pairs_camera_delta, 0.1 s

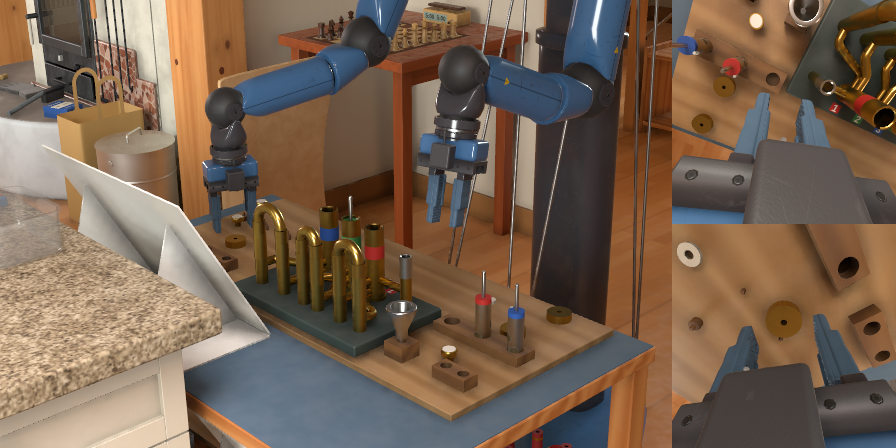R -192 -3 2103, 3 93 37, -94 15 -29, 56. L 167 -11 1705, -11 98 18, -84 -19 51, 28. Base. Camera 829, -3 -93 -37

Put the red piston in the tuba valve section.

R: position x=+0 y=+0 z=+0 | L: position x=+42 y=+29 z=-23 rotation rx=-0.1 ry=+3.1 rz=+0.8 | base forward=+0 left=+0 turn_left=+0.0
